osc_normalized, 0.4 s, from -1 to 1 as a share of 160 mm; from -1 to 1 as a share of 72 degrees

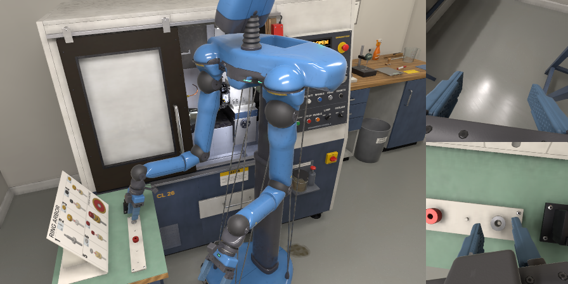R 548 -238 59, 32 -2 -95, -5 -100 0, 43. L 496 325 126, 68 15 -72, -1 -98 -21, 94. Base. Camera 821 856 1068, -49 -70 -52, -81 59 -5

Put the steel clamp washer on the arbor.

[0.027, 0.004, -0.044, 0.000, 0.000, 0.000, 0.09, 0.000, 0.000, 0.000, 0.000, 0.000, 0.000, -1.00, 0.000, 0.000, 0.000]
